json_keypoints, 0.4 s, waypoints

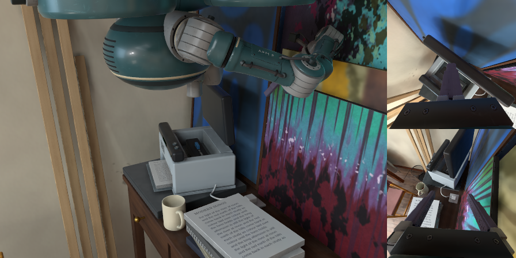R 369 -41 459, -18 64 -75, 98 16 -10, 80. L 320 343 445, 43 24 -87, 49 -87 0, 0. Camera -378 -947 796, 41 83 -37, 89 -45 -3
{"right": {"points": [390.1, -117.8, 549.4, 319.5, -49.4, 464.3, 417.7, -33.5, 454.4]}, "left": {"points": [267.8, 314.1, 549.4, 324.8, 334.6, 445.4, 315.0, 352.0, 445.4]}}

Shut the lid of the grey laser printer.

{"right": {"points": [390.1, -118.0, 549.6, 319.5, -49.6, 464.5, 417.8, -33.7, 454.6]}, "left": {"points": [319.3, 276.9, 531.6, 379.0, 289.5, 427.7, 370.9, 309.4, 427.7]}}
